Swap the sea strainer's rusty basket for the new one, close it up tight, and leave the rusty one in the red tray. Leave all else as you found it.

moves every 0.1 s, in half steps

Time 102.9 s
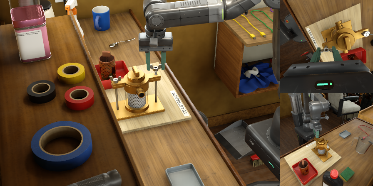C536 R506723588500600500400500500038e595643572

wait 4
R502498499
hold
hold
hold
R502502499
R503504501
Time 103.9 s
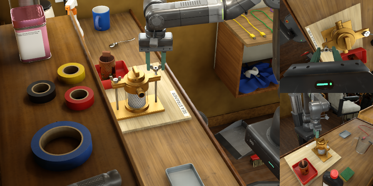C536 R506723588500600500400500500038e595643572

R503506501
R502508499
R502510499
R502510499
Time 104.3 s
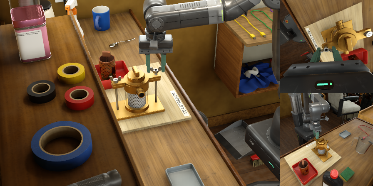C536 R506725588500600500400500500038e595643572

R502508499
R502506499
R502502499
hold
R502498499
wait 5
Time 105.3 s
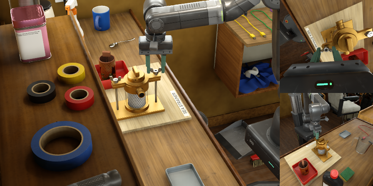C536 R506726588500600500400500500038e594643572

R502500499500544500500
R502500499500586500500
R501500497500602500500
R501500497500604500500
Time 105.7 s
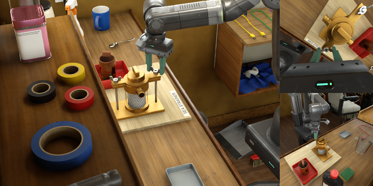C536 R506726588500600500418500558038e594643572

R501500497501604502500
R501500497501604502500
R502500499498604501500
R502500499500596500510
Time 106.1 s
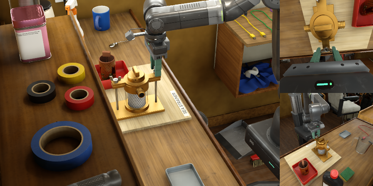C536 R506726588500600500483500598038e594643572

R502500499500560500500
hold
hold
R499498498
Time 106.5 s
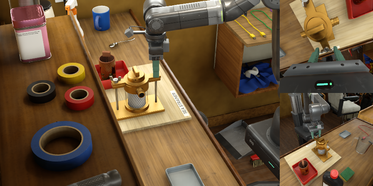C536 R506726588500600500500500600048e594643572

R487490500
R477486499
R481490499
hold
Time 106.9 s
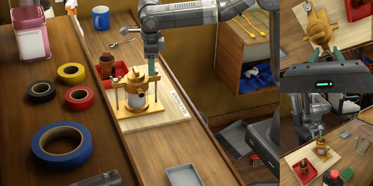C536 R502724588500600500500500600048e591644572

hold
hold
R494498519
R488496538
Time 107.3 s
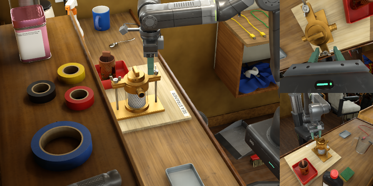C536 R501724591500600500500500600048e590644572

R494498548
R510500549
R532498535
R550498517
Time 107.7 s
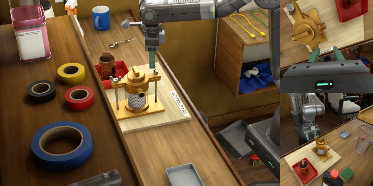C536 R505724599500600499500501600049e591644575

R554498494
R549498476
R522498461
R495500457
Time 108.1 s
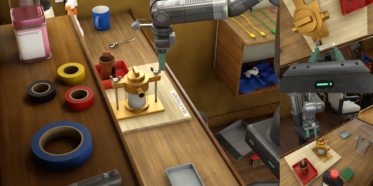C536 R511724595500600500500500600048e599641574

R470500464500500500500
R453500480
R450500504
R459500526
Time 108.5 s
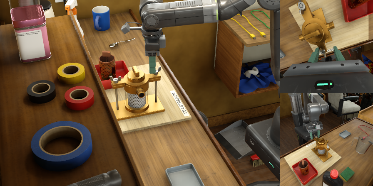C536 R502724592500600500500500600049e592644573

R488498541
R514498543
R537498532
R554500512
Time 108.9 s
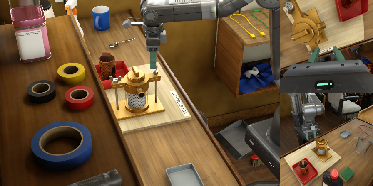C536 R506724600500600500500500600049e592644575

R552498488
R539498468
R511500458
R486500457
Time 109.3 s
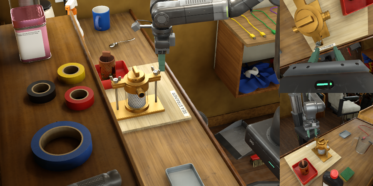C536 R511724594499600500500500600048e599641573

R463500470
R450500490
R452500516
R469500535
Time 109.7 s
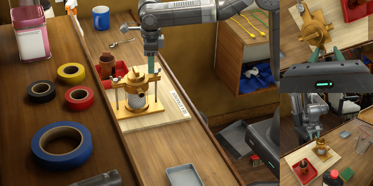C536 R502725593500600500500500600049e591644573

R499498541
R523498540
R546498523
R556498502
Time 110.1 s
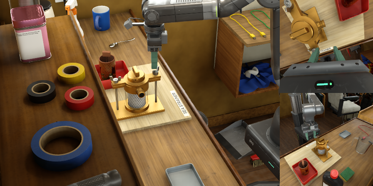C536 R507725600500600500500500600048e593644575

R549498481
R530500463
R500500457
R477500460
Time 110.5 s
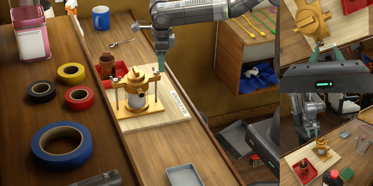C536 R510725593500600500500500600048e599642573

R457500478
R449500498
R458500523
R478500539
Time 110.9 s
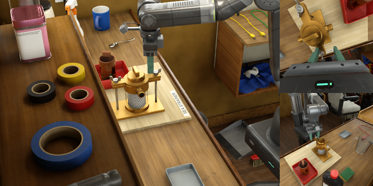C536 R501725594500600500500500600049e590644573

R508498541
R533498537
R551498516
R555498493
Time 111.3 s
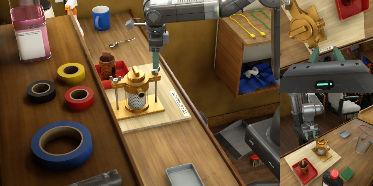C536 R508725599499600500500500600048e594643575

R542498473
R521498459
R501500459
R487500464
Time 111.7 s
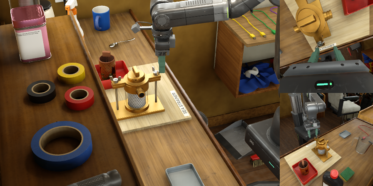C536 R511725592500600500500500600048e599641573

R481500469
R484498474
R493498483
hold
